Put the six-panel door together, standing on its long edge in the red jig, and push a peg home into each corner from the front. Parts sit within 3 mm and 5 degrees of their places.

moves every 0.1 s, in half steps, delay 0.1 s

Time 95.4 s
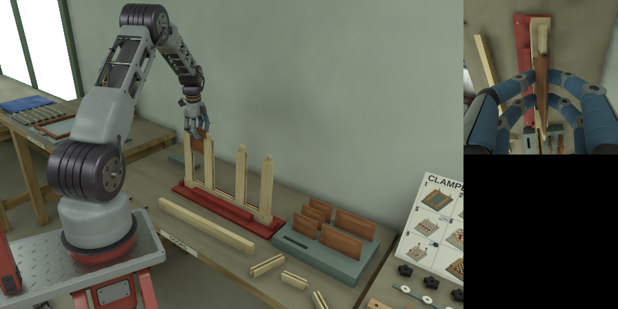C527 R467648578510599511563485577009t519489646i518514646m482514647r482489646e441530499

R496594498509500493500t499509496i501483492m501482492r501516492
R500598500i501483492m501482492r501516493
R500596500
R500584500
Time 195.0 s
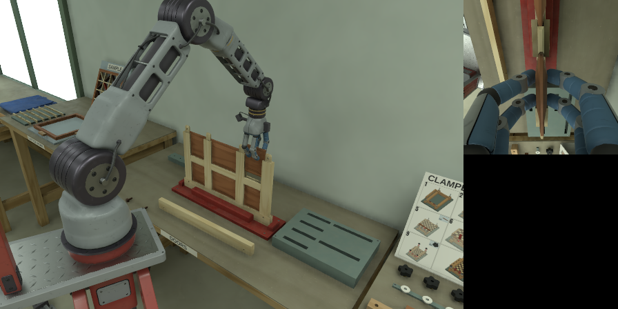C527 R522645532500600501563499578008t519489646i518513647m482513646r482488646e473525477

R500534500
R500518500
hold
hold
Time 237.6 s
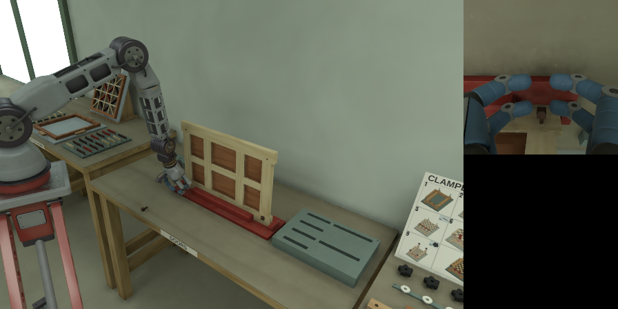C527 R444710575519596521422502563020t519482631i518518631m482518630r482482630e413558549

hold
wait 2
R500502500t500502500i500497500m500498500r500502500
R500504502t500505500i500495500m500495500r500505500
Ri500495500
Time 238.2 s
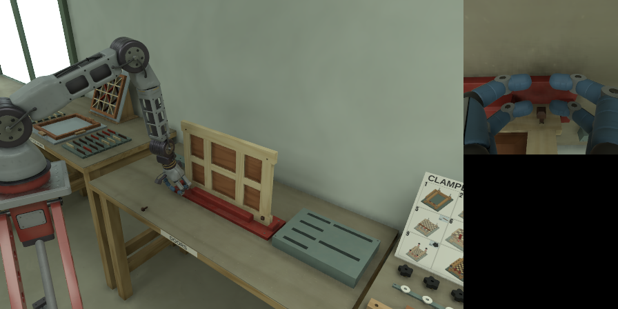C527 R444710575520595523423500564019t519483631i518518631m482518630r482482630e414558548

R500502500t500504500i500495500m500495500r500505500
Rt500503500i500495500m500495500r500505500
R502500502t500503500i500495500m500495500r500505500
R507498511t500503500i500495500m500495500r500505500
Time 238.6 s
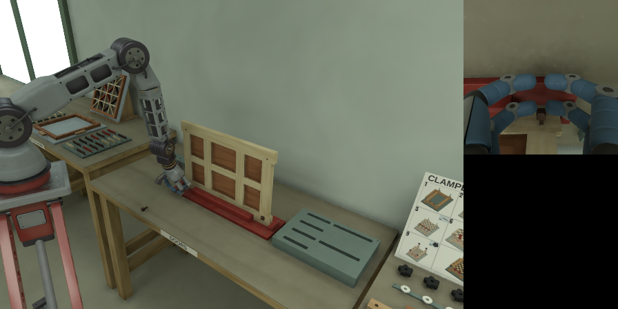C527 R444710575520595523423500564006t519489631i518511631m482511630r482489631e414559548

R515498519t500504500i500495500m500495500r500505500
R520498523t500504500i500496500m500495500r500505500
R524496528t500504500i500497500m500500499r500501500
R530494532t500501498i500497498m500495497r500504497
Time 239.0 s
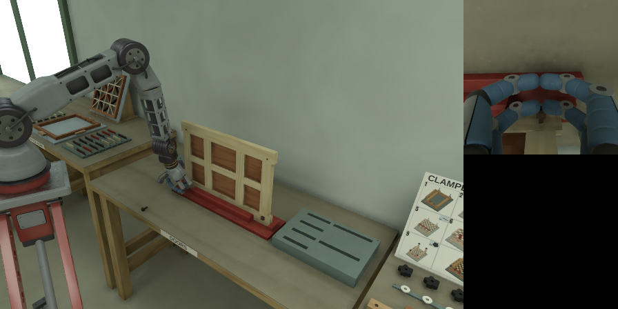C527 R446711577519596522423500564000t519493631i518506631m482510632r482491632e413560549

R530492536r500506496
R515498517
R506498506i500497498
R495498492502500500500
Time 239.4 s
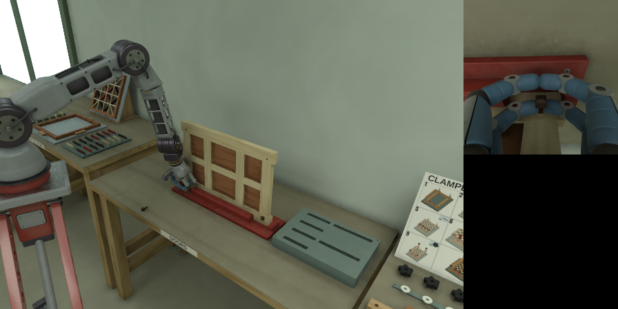C527 R450710582519595523423500564000t519492630i518505630m482510631r482490631e413561550

R482498477
R470500464
R469502462
R483498479
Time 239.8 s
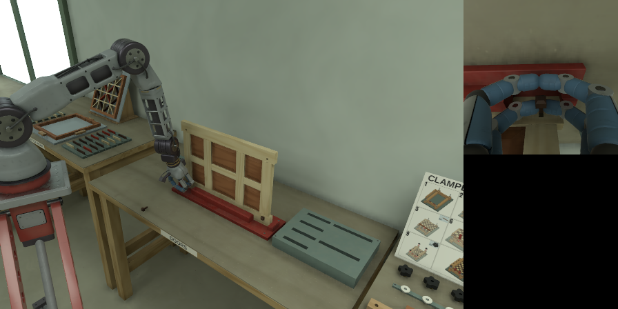C527 R446710577519595524423500564000t519492630i518505630m482509631r482491631e414559548

hold
hold
hold
hold
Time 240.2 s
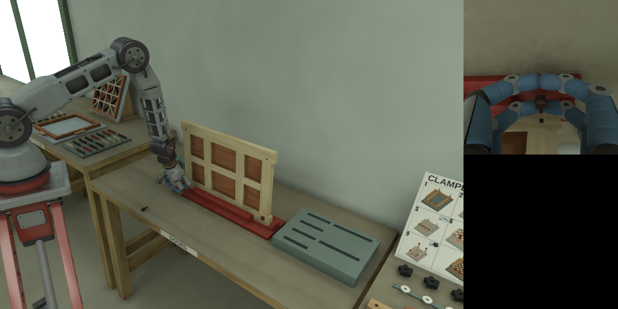C527 R444710575519595524423500564000t519492630i518505630m482509631r482491631e414558548

hold
hold
hold
R507500511500500502500
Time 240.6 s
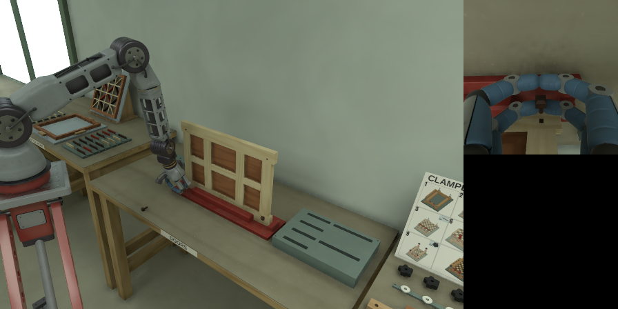C527 R444710575519595524423500564000t519492630i518505630m482509631r482491631e414558548

R515500521498500506500
R518500523
R517498519
R515498517500500502500
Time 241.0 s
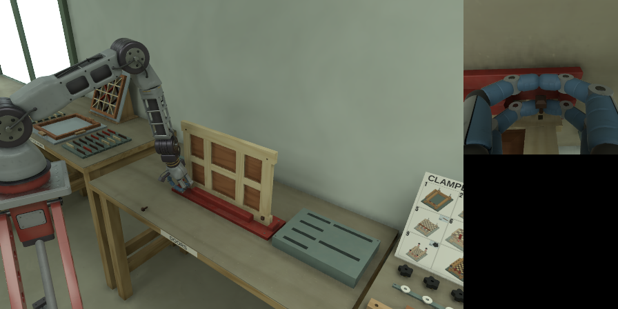C527 R447710579517596523423499564000t519492630i518505630m482509631r482491631e413560549

R513500515
R508500507
Rr500505498
hold
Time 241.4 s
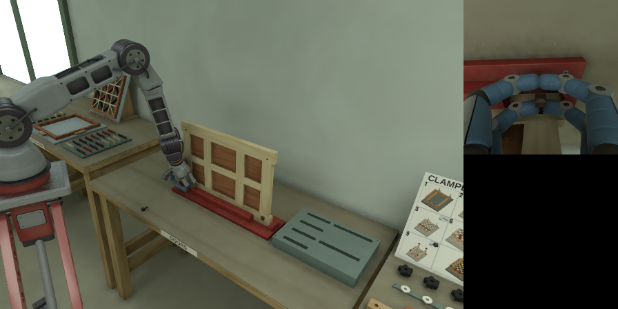C527 R449710581516596522423498564000t519492630i518505630m482509631r482491631e414560549

hold
Rt499500500i500499499m500497498r500503498
Rt500496500i500505500m500502499r500498499
Rt500492500i500511500m500507499r500493499
Rt500491501i500512501m500508500r500491500
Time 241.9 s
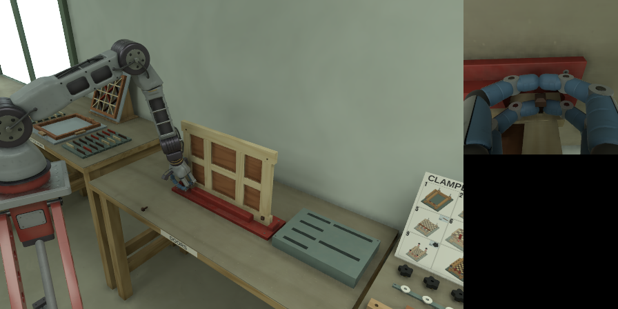C527 R449710581516596523423498564001t519490630i518507630m482510631r482490631e414560549

R500500500m500507500
Rt500497500
Rr500499500
hold
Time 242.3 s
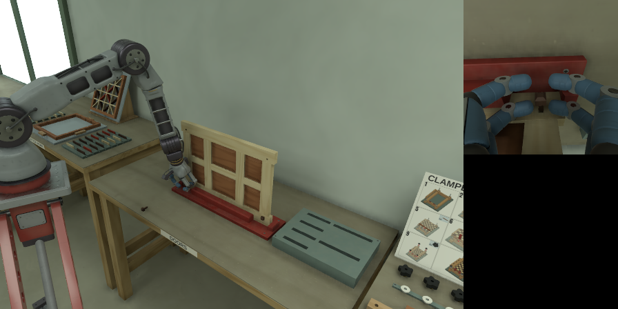C527 R449710581516596523423498564019t518482631i518517631m482518631r482482631e414560549

hold
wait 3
R494496494
R487488483498500502500
R478480474500502502500
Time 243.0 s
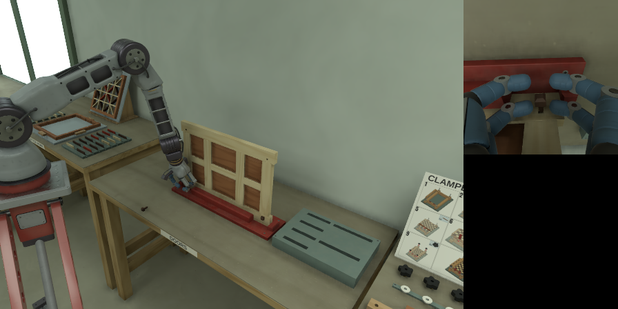C527 R448709580516596522423498564020t519482630i518518631m482518631r482482631e413560549

R472476468502504502500
R474478468508514503500
R484486477518530505500
R491494487525544510500
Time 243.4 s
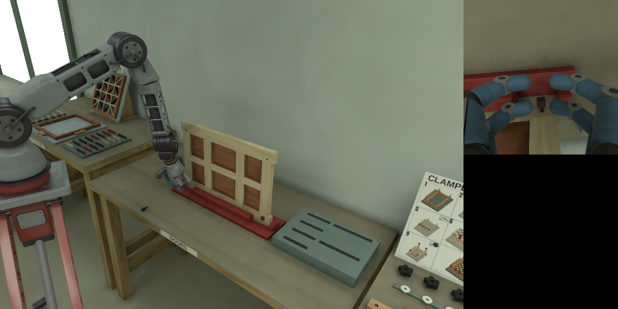C527 R443704574516595526431492572020t519482630i518518631m482518631r482482631e413553544

R496498494529548514500
R498500498529548514500
R500500498529548516500
R498500498529548516500
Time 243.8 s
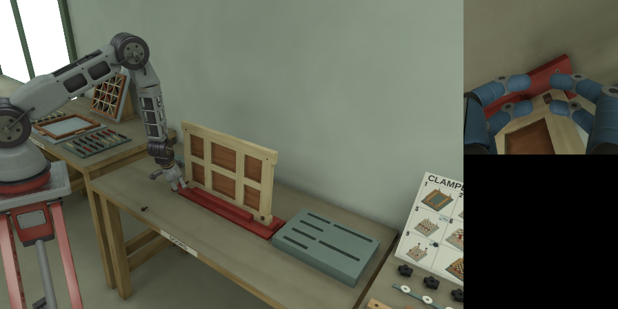C527 R443704574519590540461469587020t519482630i518518631m482518631r482482631e417554540

R500500496531548516500
R500500498531546518500
R498502498531546520500
R498500500531544520500
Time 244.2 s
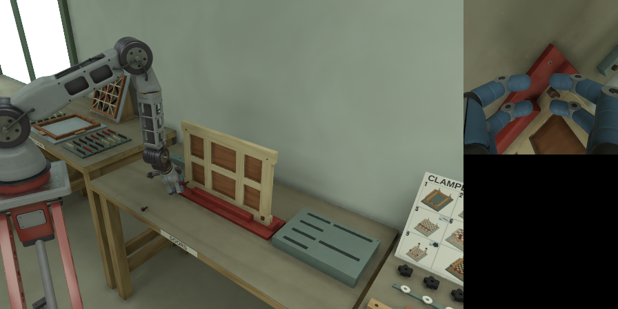C527 R443703574523582552497447585020t519482630i518518631m482518631r482482631e420558537

R498500498533544520500
R500500498533544520500
R500500498533542520500
R498500500535542520500
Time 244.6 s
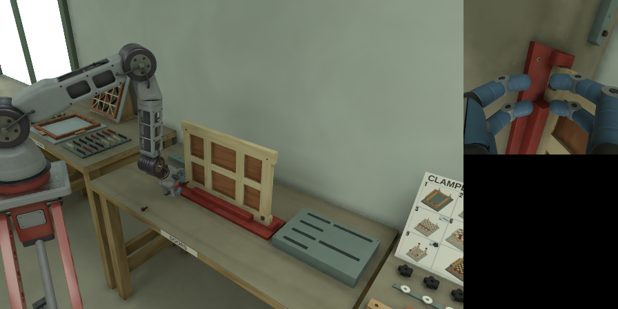C527 R443703574529574561527433569020t519482630i518518631m482518631r482482631e423562535

R498500498537542523500
R498498498537540523500
R498496498537538523500
R498496498537536523500
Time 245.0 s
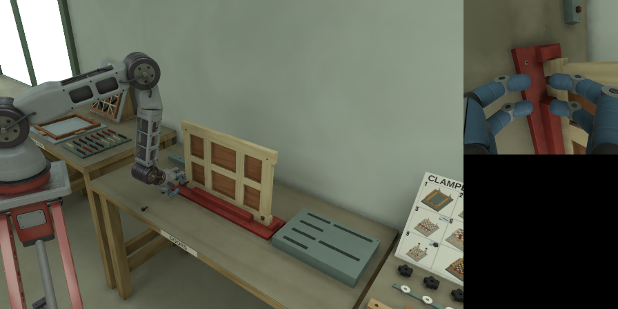C527 R443702573539561569558426533020t519482630i518518631m482518631r482482631e426570534

R498496498538536525500
R498496498540534525500
R498496500542534525500
R498496500542532525500
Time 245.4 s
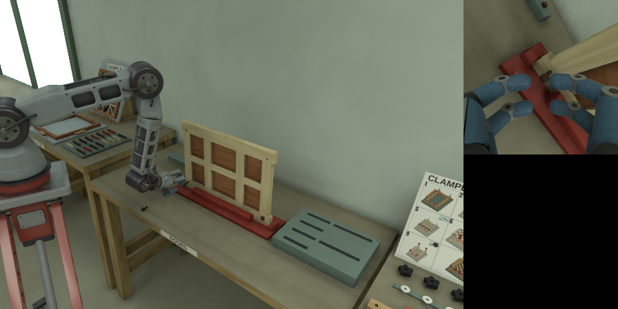C527 R443701573547548574575434494020t519482630i518518631m482518631r482482631e428578534

R498494500542530525500
R500492500542528525500
R498494500542526527500
R498496500544526529500
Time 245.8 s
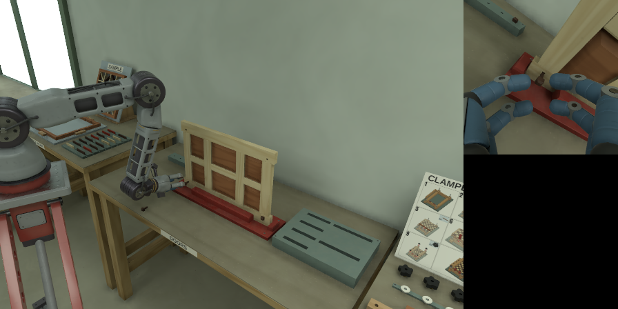C527 R443699573555534576581456461020t519482630i518518631m482518631r482482631e428586536

R498496500544524531500
R502498504544522529500
R509504513542518527500
R517516521535514522500
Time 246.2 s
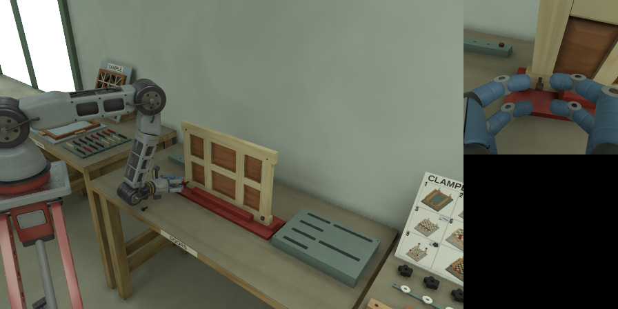C527 R443699574561522576579490439020t519482630i518518631m482518631r482482631e427594539

R524524528519508511500
R520524525
R511514515
hold
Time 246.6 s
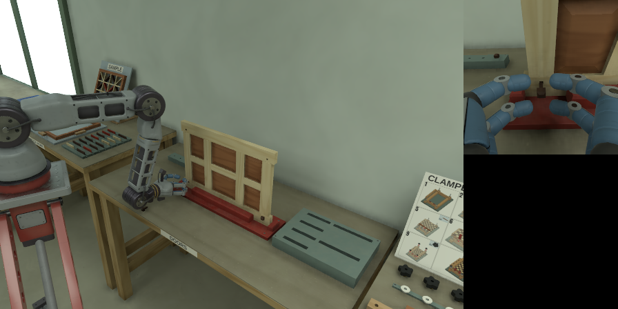C527 R447703579563519575577500436020t519482630i518518631m482518631r482482631e425598542

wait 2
R502500502t500503500i500497500m500497500r500503500
R504500502t500506500i500495500m500495500r500505500
R504500504i500495500m500495500r500505500
Ri500495500m500495500r500505500
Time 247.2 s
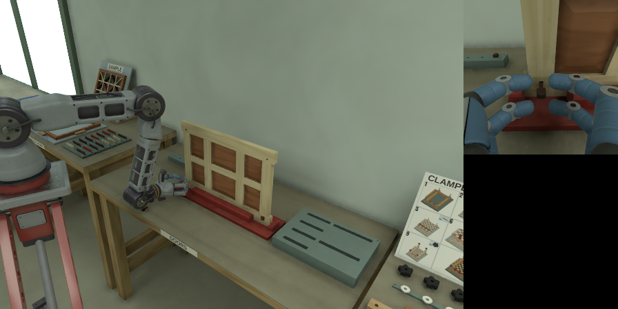C527 R448703579563519575577499436013t519486630i518515631m482515631r482485631e425599542

R502500502t500503501i500495500m500495500r500505500
R502500502t500503500i500495500m500495500r500505500
Rt500503500i500495500m500495500r500505500
R502500502t500504500i500495500m500495500r500505500
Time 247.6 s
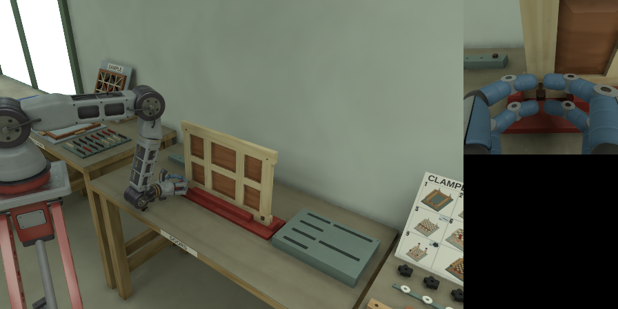C527 R448703580563519575577499436003t519490631i518509631m482509631r482491631e425598543

R507500509t500504500i500496500m500495500r500504500
R513500517t500504500
R517498521t500501499i500496498m500496498r500504498
R522496528t500502498i500495497m500496498r500505498
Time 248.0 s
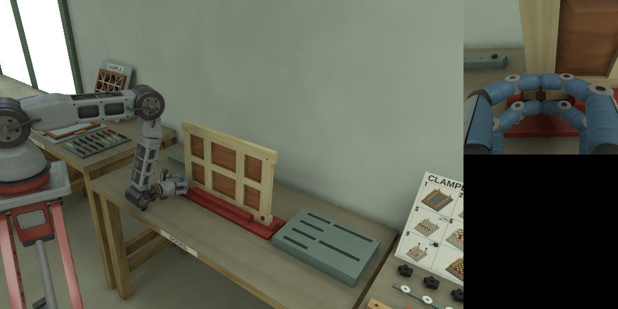C527 R449703581563519575577499436000t519493631i518506632m482506631r482494631e425598543

R524498530
R524498530
R519498521r500504500
Rm500496500
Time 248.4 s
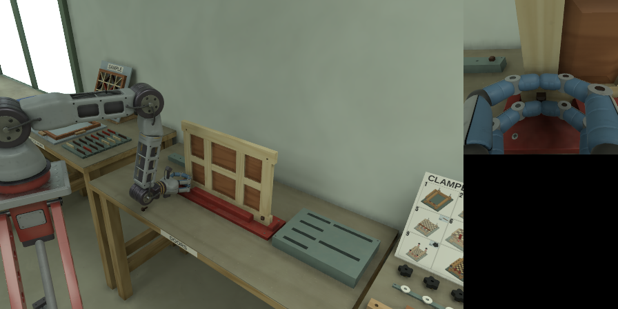C527 R452703585563520575577499436000t519493631i518505631m482506629r482494629e424597545

R504498504t500501499
R496498494r500503501
R491498487m500497500r500503500
R487498483i500497498
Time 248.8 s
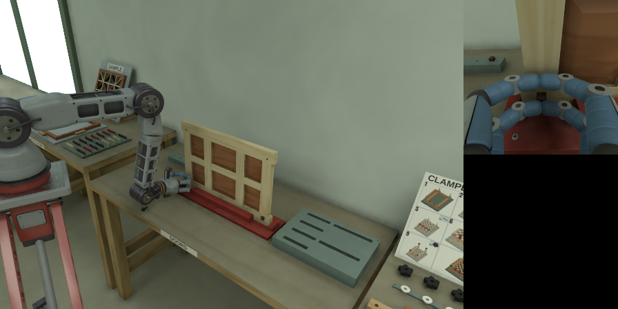C527 R452703584563519575577499436000t519492631i518505631m482507631r482494631e424597544

R491500487r500503498
hold
Rm500497498
hold
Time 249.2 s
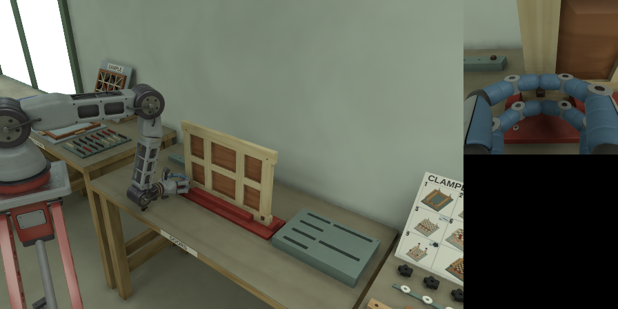C527 R450703582563519575577499436000t519492631i518505631m482507631r482494631e424598544

Rt500501499r500502498
Rt500496499i500503499m500503499r500496499
R498500500t500488500i500514500m500514500r500486500
Rt500482502i500521501m500520501r500480501
Rt500485502i500518501m500517501r500483501
Ri500511500
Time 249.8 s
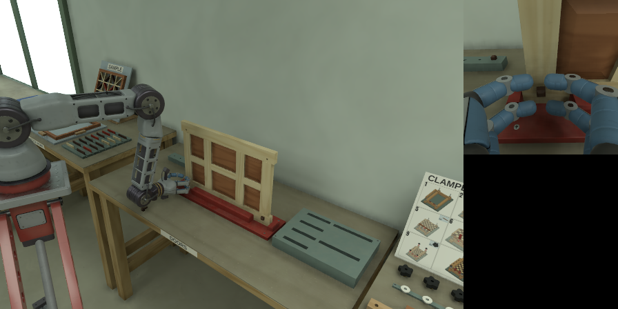C527 R450703582563519575577499436019t519481631i518516631m482517630r482483630e424598544

hold
hold
Rt500501499
hold
R498498498i500499500m500499500r500501500
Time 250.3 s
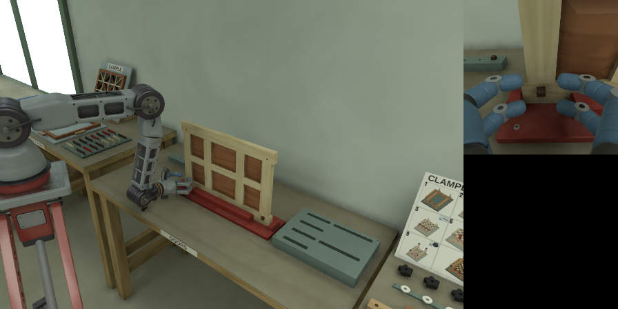C527 R450703582563519575577499436038t519473631i518527631m482527631r482473631e424598544

R485492483
R470486472496498500500
R450482493482490495500
R438480526467480488500
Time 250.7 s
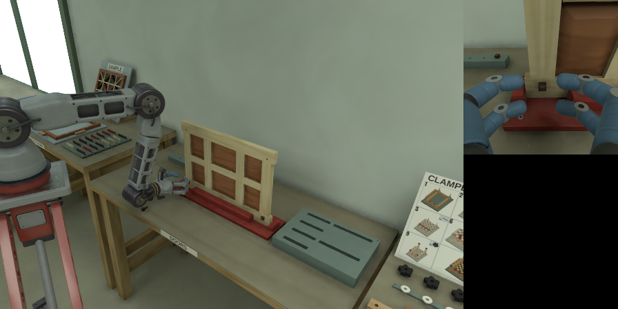C527 R444700579561522576579495438036t519474631i518526631m482526631r482474631e425594543

R438482556457474485500
R449488569453472485500
R465492576451470487500
R479494573451470487500
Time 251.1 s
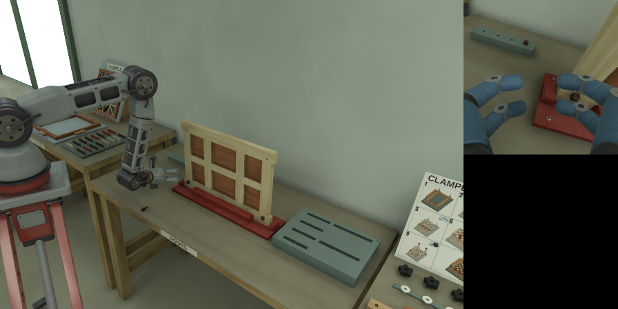C527 R433698593549542576587469461036t519474631i518526631m482526631r482474631e414579555

R493496574451470489500
R503498574449472490500
R513500575448474492500
R519502575448476494500
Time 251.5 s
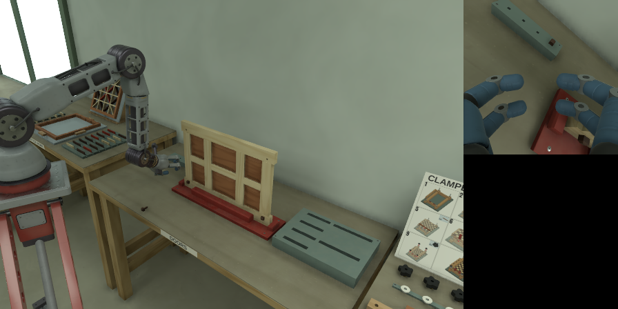C527 R433698608538565566588454494036t519474631i518526631m482526631r482474631e403564562

R523502576446476498500
R523502576448476500500
R523504576450476503500
R523504574452478503500
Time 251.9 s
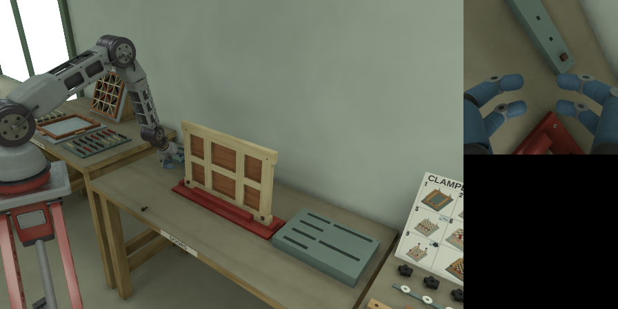C527 R438700624529585544586457527036t519474631i518526631m482526631r482474631e396560567

R523502570454476505500
R524500564453476509500
R529492552457472513500
R533484540461466515500
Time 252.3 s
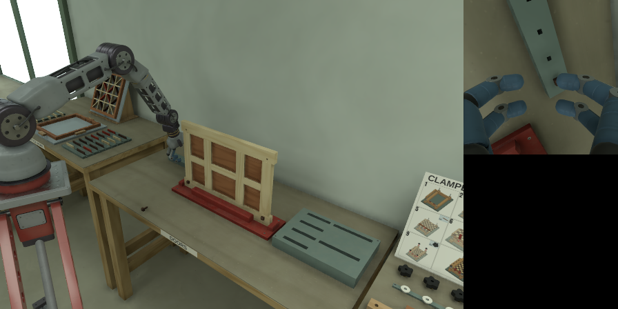C527 R443700637518597518580475554036t519474631i518526631m482526631r482474631e393570573

R532482528469464518500
R531488522475464520500
R523504514483472517500
R512528505491484509500
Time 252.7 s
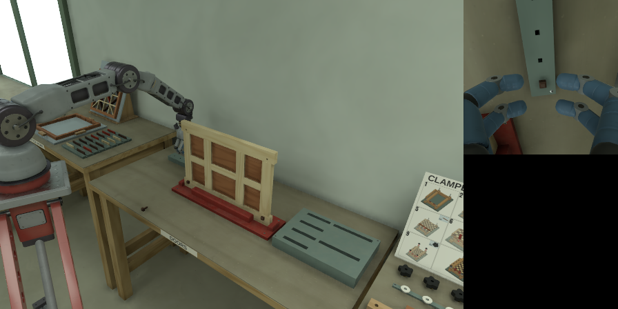C527 R448698641502600502566497575036t519474631i518526631m482526631r482474631e397590574

R504530500498494504500
hold
R502502500500500500500
hold
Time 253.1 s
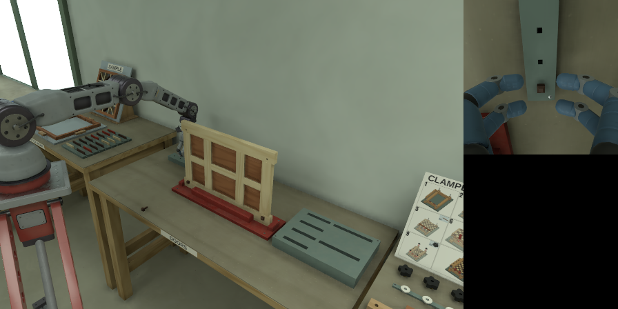C527 R449701641500600501564500577036t519474631i518526631m482526631r482474631e397597574

hold
R500516500i500499500m500499500r500501500
R500532500502500498500t500504500i500496500m500495500r500505500
R500544500t500505500i500495500
